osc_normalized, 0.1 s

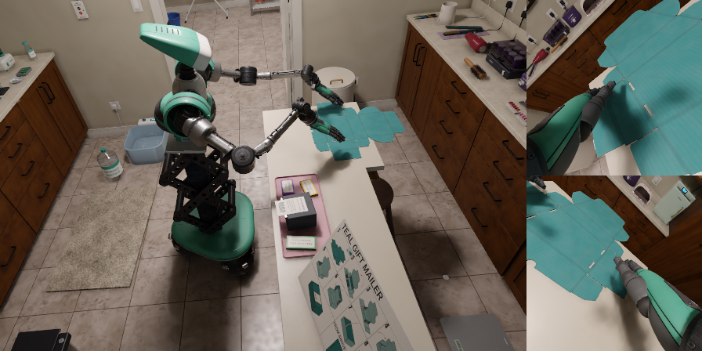R 599 -183 956, -9 0 -100, 99 7 -9, 29, tips 56 104 74, 27 143 97, 5 154 102, -18 145 97, -40 123 85. L 680 170 902, -10 0 -99, -99 -2 10, 28, tips 57 -103 74, 26 -140 101, 4 -153 102, -18 -145 97, -40 -123 85. Base. Camera 350 -1490 2007, -1 73 -68, 99 -6 -8

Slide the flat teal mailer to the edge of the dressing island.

[0.113, 0.012, -0.071, -0.001, -0.003, -0.022, 0.39, 0.000, 0.000, 0.000, 0.000, 0.000, 0.000, 0.000, 0.000, 0.000, 0.000, 0.000, 0.000, 0.000, 0.000, 0.000, 0.000, 0.000, 0.000, 0.000, 0.000, 0.000, 0.41, 0.000, 0.000, 0.000, 0.000, 0.000, 0.000, 0.000, 0.000, 0.000, 0.000, 0.000, 0.000, 0.000, 0.000, 0.000, 0.000, 0.000, 0.000]
